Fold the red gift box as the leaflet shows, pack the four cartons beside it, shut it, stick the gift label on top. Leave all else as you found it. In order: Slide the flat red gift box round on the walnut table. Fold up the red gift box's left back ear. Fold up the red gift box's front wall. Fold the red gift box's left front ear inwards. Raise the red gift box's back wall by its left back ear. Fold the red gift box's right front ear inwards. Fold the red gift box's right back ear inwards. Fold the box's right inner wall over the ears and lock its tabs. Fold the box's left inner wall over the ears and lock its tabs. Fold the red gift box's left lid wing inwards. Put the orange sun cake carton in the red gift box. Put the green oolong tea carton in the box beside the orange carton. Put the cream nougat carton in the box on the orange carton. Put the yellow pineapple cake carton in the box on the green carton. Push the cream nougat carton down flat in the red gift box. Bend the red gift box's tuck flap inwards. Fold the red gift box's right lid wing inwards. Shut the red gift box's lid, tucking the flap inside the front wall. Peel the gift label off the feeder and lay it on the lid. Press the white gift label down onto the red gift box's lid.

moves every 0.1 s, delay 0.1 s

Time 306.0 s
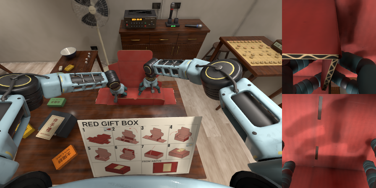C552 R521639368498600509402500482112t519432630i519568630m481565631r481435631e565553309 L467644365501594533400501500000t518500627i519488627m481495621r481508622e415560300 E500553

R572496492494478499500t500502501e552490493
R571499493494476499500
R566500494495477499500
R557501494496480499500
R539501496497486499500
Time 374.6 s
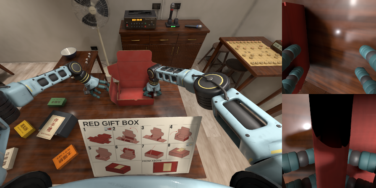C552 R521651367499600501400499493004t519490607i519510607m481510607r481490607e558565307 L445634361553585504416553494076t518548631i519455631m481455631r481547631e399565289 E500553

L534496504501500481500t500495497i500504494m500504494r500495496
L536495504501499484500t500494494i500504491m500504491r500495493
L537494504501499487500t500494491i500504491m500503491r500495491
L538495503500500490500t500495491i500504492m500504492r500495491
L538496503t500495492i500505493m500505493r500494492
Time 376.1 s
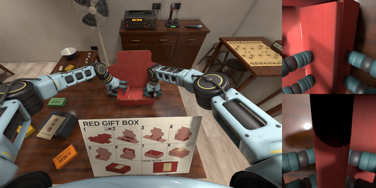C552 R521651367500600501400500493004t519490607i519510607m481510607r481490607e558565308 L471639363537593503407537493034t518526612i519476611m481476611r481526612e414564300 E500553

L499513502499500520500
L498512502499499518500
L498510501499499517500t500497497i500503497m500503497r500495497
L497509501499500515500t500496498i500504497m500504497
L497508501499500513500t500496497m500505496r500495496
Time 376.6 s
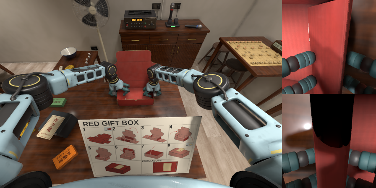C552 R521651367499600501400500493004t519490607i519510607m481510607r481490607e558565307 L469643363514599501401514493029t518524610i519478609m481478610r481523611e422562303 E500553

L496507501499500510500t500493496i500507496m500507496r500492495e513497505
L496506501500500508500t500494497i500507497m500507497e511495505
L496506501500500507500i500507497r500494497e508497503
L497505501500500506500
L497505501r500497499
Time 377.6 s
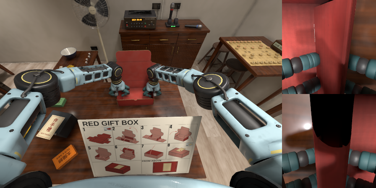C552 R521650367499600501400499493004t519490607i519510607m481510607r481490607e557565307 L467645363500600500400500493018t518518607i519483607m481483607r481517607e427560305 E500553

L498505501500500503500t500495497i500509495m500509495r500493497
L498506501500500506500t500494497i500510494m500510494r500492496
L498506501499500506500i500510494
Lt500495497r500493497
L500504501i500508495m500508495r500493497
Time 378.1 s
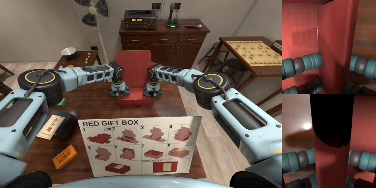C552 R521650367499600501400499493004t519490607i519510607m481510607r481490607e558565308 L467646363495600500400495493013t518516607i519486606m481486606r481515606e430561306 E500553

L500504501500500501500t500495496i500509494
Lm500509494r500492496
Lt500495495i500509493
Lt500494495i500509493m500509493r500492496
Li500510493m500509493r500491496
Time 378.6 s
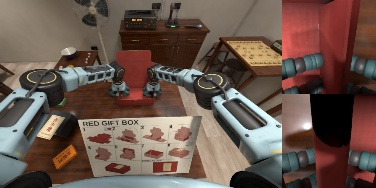C552 R521650367499600501400499493004t519490607i519510607m481510607r481490607e558565308 L467646363494600500400494492011t518515606i519487605m481487605r481514605e430561306 E500553

Lm500510493
Lt500493494i500510492m500510492r500491495
Li500511491m500510492r500490495
Lm500511492
Lt500493493i500511490m500511491r500490495
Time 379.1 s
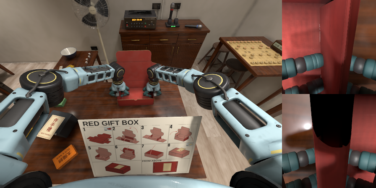C552 R521650367499600501400499493004t519490607i519510607m481510607r481490607e558565308 L466646363494600500400494492010t518514606i519488605m481488605r481513605e430561306 E500553

Li500512490r500489495
L501502501t500492492m500512490r500489494
L501501501i500512489
hold
hold
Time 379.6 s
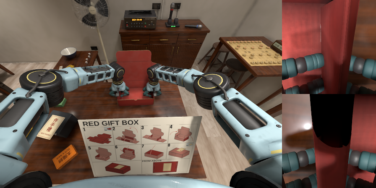C552 R521650367499600501400499493004t519490607i519510607m481510607r481490607e558564307 L466646363494600500400494492009t518514606i519489605m481488605r481513605e430561306 E500553

hold
Li500512489
Lr500489495
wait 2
L502505501
L502510501r500490495
L502515501i500511490m500511490r500490496
L502519501
L502517501i500509493m500508493r500491497
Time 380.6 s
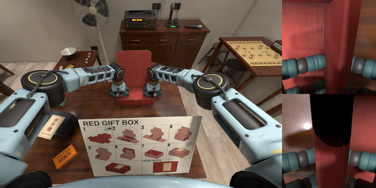C552 R521650367499600501400500493004t519490607i519510607m481510607r481490607e558565308 L466648363494600501400494492004t518513606i519493601m481492602r481512605e431562306 E500553

Lt500493492i500505498m500505498
Lt500494494m500505498r500489491
hold
hold
L501513501t500497496i500501500m500501500r500493495
L501515501t500499497i500499502m500499502r500496497
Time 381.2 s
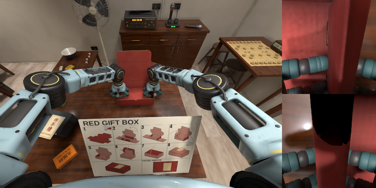C552 R521650367499600501400499493004t519490607i519510607m481510607r481490607e557565308 L466649363494600501401494492003t519513606i519494601m481493601r481512604e431563306 E500553

L500516501t500500498i500497503m500497503r500498499
L501515501t500501499i500496503m500496503r500499501
L501514500i500496503m500496503r500500502
L501516500t500501499r500500502
Lt500496499i500502501m500502501r500496501
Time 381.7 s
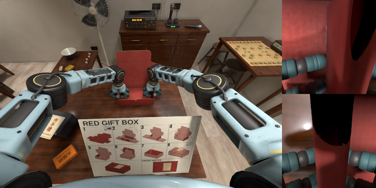C552 R521650367499600501400499493004t519490607i519510607m481510607r481490607e557565308 L466651364493600501401493492011t519516607i519489604m481488604r481515605e432564306 E500553

hold
Lm500502500
Li500501501
Lt500497499
Lm500501500
L499513500r500496499
L499515500
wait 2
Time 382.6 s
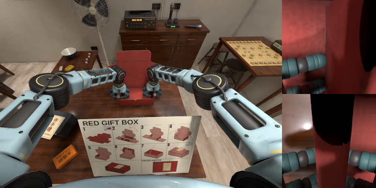C552 R521650367499600501400499493004t519490607i519510607m481510607r481490607e557565308 L466651364492600501401492493009t519515607i519490606m481489605r481515607e433565306 E500553

L499515500
hold
hold
L499516500
L499518500
hold
hold
hold
L499519500
L499520500
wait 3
L498514500t500498499r500498499
L498508499t500499500i500500501r500499500
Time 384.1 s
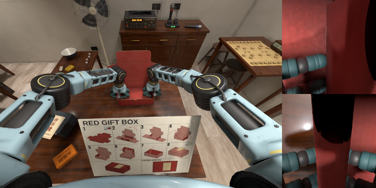C552 R521650367499600500400499493004t519490607i519510607m481510607r481490607e556565308 L466652364491600501401491493009t519516607i519491604m481490605r481515607e433565307 E500553

L498502499499500498500t500502500i500498500m500497500r500502500
L498496500t500502500i500497500r500502500
L498490500499500499500
L498486500m500499500e492488501
L499488501t500499500r500499500
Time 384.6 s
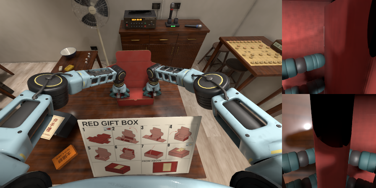C552 R521650367499600501400499493004t519490607i519510607m481510607r481490607e558564307 L466649363491600500401491493014t519518607i519488605m481487605r481518607e431563306 E500553

hold
hold
hold
hold
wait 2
Lt500497502i500497504m500497504r500497502
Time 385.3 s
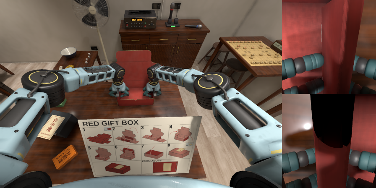C552 R521650367499600501400499493004t519490607i519510607m481510607r481490607e558564307 L466647363492600500401492493014t519517607i519487605m481487605r481517607e431561306 E500553

Li500496504
L500502501t500496501m500497503r500496501
Lt500495500r500495500
Lt500501500r500495500
Lt500498498i500505497m500505497r500496497
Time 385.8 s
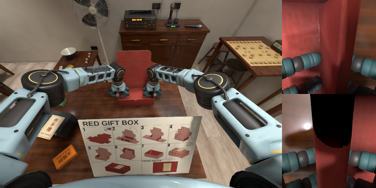C552 R521650367499600501400500493004t519490607i519510607m481510607r481490607e558564307 L466647363492600500401492493013t519513609i519483609m481483609r481512609e431561306 E500553

L502502501t500493494i500514491m500514491r500489491
Lt500487489i500519484m500520484r500483483
Lt500488490i500517486r500482483
Lt500490492i500512491m500513490r500484486
Lt500491493m500512491
Li500511492
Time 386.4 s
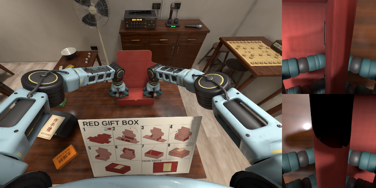C552 R521650367499600501400499493004t519490607i519510607m481510607r481490607e558564308 L466647363492600500401492493003t519510606i519491605m481491605r481509606e431561306 E500553

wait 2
L503506501t500493495i500508495m500509494r500488490
L503510501t500495497i500505498m500506497r500491494
L504514501t500496498i500503499m500504498r500493495
L504516501t500497498i500502500m500503499r500494496
L503518501t500498499i500502499r500495497
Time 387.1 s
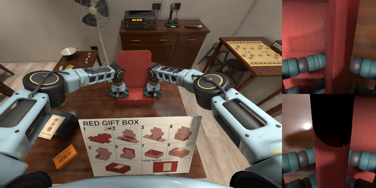C552 R521651367499600501400499493004t519490607i519510607m481510607r481490607e558565308 L466648363493600501401493492003t519511606i519491604m481490604r481510606e431562306 E500553

L503519501t500498500i500501500m500502500r500496498
L503517501i500501500m500501500r500496499
L503517501t500498500i500500501m500501501r500496499
hold
Lm500500501r500496499
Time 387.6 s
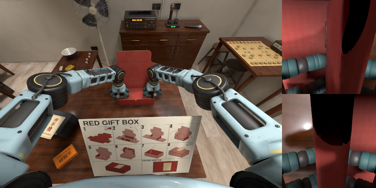C552 R521651367499600501400499493004t519490607i519510607m481510607r481490607e557565308 L466651364492600501401492492005t519512607i519490605m481490605r481511606e433564307 E500553

hold
Lr500496499
hold
hold
hold
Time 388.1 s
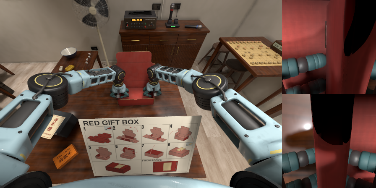C552 R521650367499600500400499493004t519490607i519510607m481510607r481490607e557565308 L466651364492600501401492492005t519512607i519490605m481490605r481511607e433564307 E500553

hold
R501516499e494502500
Re492498500
Re490497501
Re491497500
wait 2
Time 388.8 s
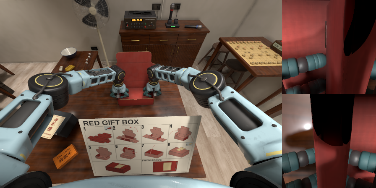C552 R521651367499600501400500493004t519490607i519510607m481510607r481490607e554562309 L466651364492600501401492492005t519512607i519490605m481490605r481511607e433564307 E500553

hold
hold
hold
R501509499t500504499i500494497m500494497r500506498 L503509500m500502500r500495498
R501503499t500505497i500491495m500491495r500508495 L503503500t500495498i500504498m500504498r500492496
R501499499t500506497i500491494m500491494r500509495 L503500500t500495497i500504497m500505497r500492495
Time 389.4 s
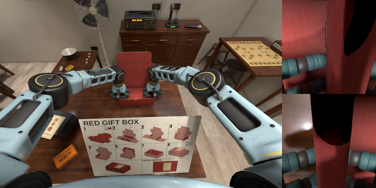C552 R521651367500600500400500493004t519490607i519510607m481510607r481490607e555561308 L466651364492600501401492492005t519512607i519490605m481490605r481511607e432564306 E500553

R500497498e509496502 L502497500
R497496496500500500500e506499501 L499497497499500499500
R493497492e504501500 L495497493500500498500
R487497488e502501499 L489497488500500496500
R483498485e500503499 L484498485500500494500
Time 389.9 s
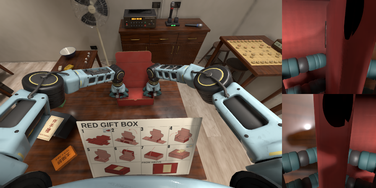C552 R520649364500600500400500493004t519490608i519510608m481510608r481490608e558559306 L464650360493600500401493493005t519512607i519491605m481490606r481511607e427562303 E500553

R482499484 L483499485500500494500
R484500486 L485499487500500495500
R489501490 L490500491500500496500
hold
R497502496
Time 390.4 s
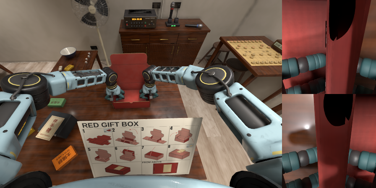C552 R514649360500600500400500493004t519490608i519510608m481510608r481490608e558559307 L459650356499600501400499493005t519511607i519490605m481490606r481511607e418561300 E500553

R499504498 L501499498
R499506498
R499507498
R499508498
R500509498
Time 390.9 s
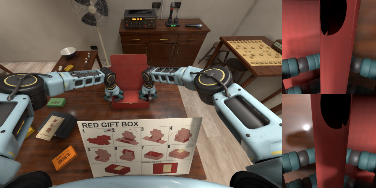C552 R514650360499600500400499493004t519490608i519510608m481510608r481490608e557560307 L459650356500600501400500493005t519511607i519490606m481490606r481511607e418561301 E500553

R500510498
R500511498
hold
hold
hold
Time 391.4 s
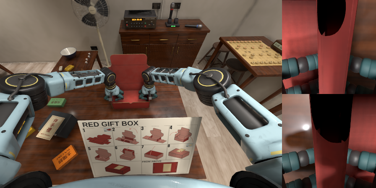C552 R514651360499600500400499493003t519490607i519510607m481509607r481490607e557561307 L459650357500600501400500493005t519511607i519490606m481490606r481511607e418561301 E500553

L502497500t500497498i500503497m500504496r500494496
L502493500t500499499i500501499m500501499r500498499
L502486500t500501500i500499500m500499500r500501500
L501480500t500503500i500497500m500497500r500503500
L501469500t500505500i500495500m500495500r500505500e493481500
L500459500t500515503i500483504m500484504r500515503
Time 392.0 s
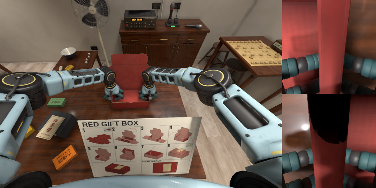C552 R513651361498600500400498493003t519490607i519510607m481510607r481490607e557561308 L459645357500600501400500493009t519514608i519488606m481488607r481513608e416558301 E500553

R500511498 L500453500t500528515i500472519m500472518r500533517
L497450500500500500500t500532522i500464525m500465524r500536523
L486453498503500497500t500539518i500458520m500458519r500541518
L472458496507501493500t500525510i500470510m500470510r500527509
L455467492512502489500i500481502m500481502r500516502e442487459
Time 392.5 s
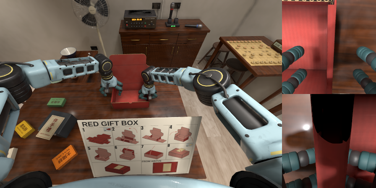C552 R513650361499600500400499493003t519490607i519510607m481510607r481490607e556561308 L457627357502600503400502493094t519557631i519446631m481447631r481555630e407548297 E500553

L444474490515502486500t500505500e435491444
L442480489516502485500
L448485490514502486500r500501500
L465491494510501491500
L481495497
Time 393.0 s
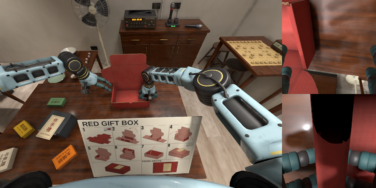C552 R514650361500600500400500493004t519490607i519510607m481510607r481490607e557561308 L437617353520595523402521498112t519566631i519434631m481434631r481566631e386547276 E500553

hold
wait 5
L500501500
hold
hold
hold
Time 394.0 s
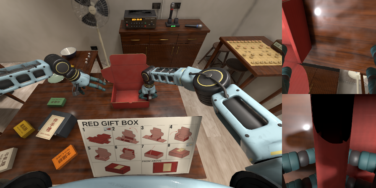C552 R514650361500600500400500493004t519490607i519510607m481510607r481490607e557561308 L434616352522594526403523499112t519566631i519434631m481434631r481566631e385547274 E500553

L500500500
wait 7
L490500512504504498500
L479499525508509495500
L466498539513513493500
L459496549515516492500
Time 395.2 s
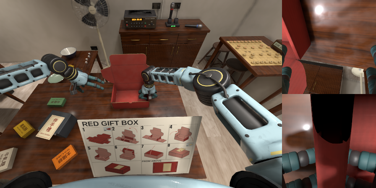C552 R513650361500600500400500493004t519490607i519510607m481510607r481490607e556561308 L429615358528591530404527508112t519566631i519434631m481434631r481566631e385549274 E500553

L464496556515514493500
L474497561513511494500e523511532
L487498564511506496500
L499498562509503497500
L516499546
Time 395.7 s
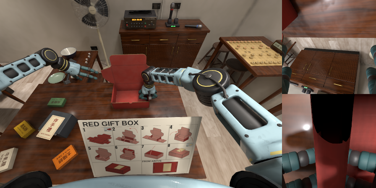C552 R514651361500600501400500493004t519490607i519510607m481510607r481490607e556561308 L419615382540583539409532526112t519566631i519434631m481434631r481566631e394554286 E500553

L530499527
L535499507502499500500
L532499491
L521500478e482490485
L513501469499499500500e477490478
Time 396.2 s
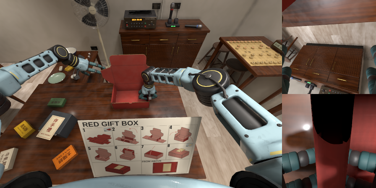C552 R513651361500600501400500493003t519490607i519510607m481510607r481490607e556561307 L430614385540581542409531527112t519566631i519434631m481434631r481566631e397554289 E500553

L509504464497498499500e477491477
L511506463495496499500
L515507465492493498500i500499499
L519508467489489498500
L522508470484482496500i500496498
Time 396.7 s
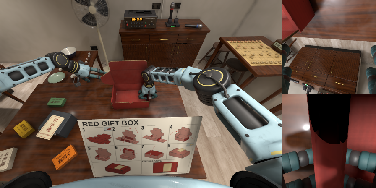C552 R514650361500600500400500493004t519490607i519510607m481510607r481490607e557560308 L435615371539584539408534518111t519566631i519439633m481434631r481566631e389550280 E500553

L524507472479475494500
L525505476476470492500i500492497
L526503479474468491500i500492497
L527500484474467490500i500491496e511491513
L526499488475470491500
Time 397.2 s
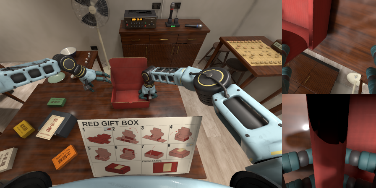C552 R514650361499600500400499493004t519490607i519510607m481510607r481490607e557561308 L444617361535590526415542470112t519566631i519436632m481434631r481566631e391548282 E500553

L519498493482478494500i500492497
hold
Lm500499500
hold
Li500497499m500498500
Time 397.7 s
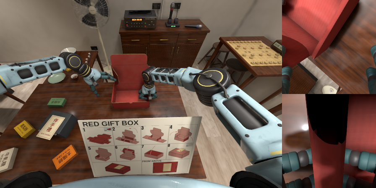C552 R514651361498600500400499493004t519490607i519510607m481510607r481490607e557561308 L449617359536591519425540447112t519566631i519432630m481435632r481566631e393547285 E500553

hold
R501510498t500503498i500496497m500495497r500504497 L495500503502504501500t500488500i500513500m500510499r500488500
R501508498t500499500i500499500m500500499r500499500 L483499506505509504500t500496501i500508502m500505501r500494502
R501505498t500498500i500502500m500502500r500498500 L471498508508514506500t500491502i500517504m500514503r500485504
R501500498t500496500i500504500m500504500r500496500 L463497509509517508500t500485502i500525503m500524503r500476503
R501493498t500490501i500511501m500511501r500490501 L460497509510518509500t500483502i500526502m500526502r500474502
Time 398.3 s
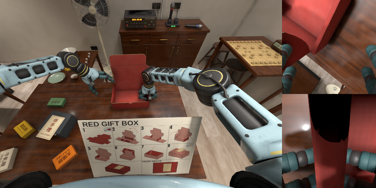C552 R513650360499600500400499493007t519488608i519511607m481511607r481488607e557560307 L443617360534592521419540457097t519558633i519445633m481445634r481556634e391547282 E500553

R501485498t500477507i500523508m500523508r500476509 L459496508510520510500t500487501m500520500r500480500
R502473499t500472518i500531522m500530522r500469523 L465496494507520513500t500491499i500513498m500514498r500486498
R502460498t500476521i500522521m500522521r500476521e510473503 L478498471501520518500t500510497i500482496m500482496r500518496e491492487
R503451498r500488514e511468502 L491500453495517521500e492487487
R502446498t500495507i500506506m500507506r500495505e510466501 L501501446491514521500e496491494
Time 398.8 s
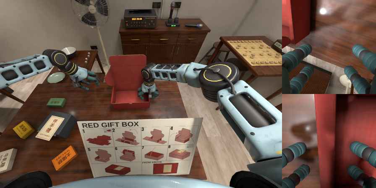C552 R514642359500600500400500493067t518457627i519540627m481540627r481458628e561552307 L430616357524595520405528484068t519546633i519461633m481461634r481539634e387546276 E500553

R503446499r500498502e510469500 L504502454491510517500t500505499e498491495
R502448499i500503501e508472498 L503501471493506511500e499495499
R502458499 L502501485
R501473499 Li500499500
hold
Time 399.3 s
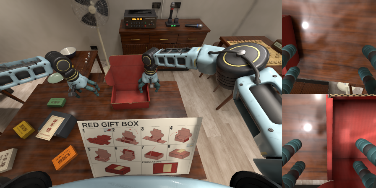C552 R514622359500600501400500493074t518455631i519545631m481545631r481455631e565541307 L429616344508599510401509494091t519554631i519447631m481447631r481554631e386543274 E500553

hold
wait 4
L501499498
hold
L502499497
L502499498
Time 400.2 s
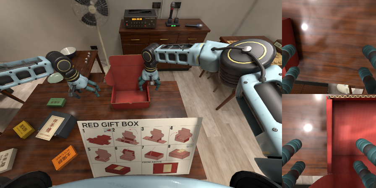C552 R514620359500600500400500493074t518455631i519545631m481545631r481455631e565540307 L430616343508599509401509494092t519554631i519446631m481447631r481554631e386543274 E500553

hold
L501499499
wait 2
R501496499e498498500 L501496499e501497501
R501490499e498492500 L501489499e501490502
R501481499e498483500 L501481499e501482501
R501473499e499477500 L501472498e501476501
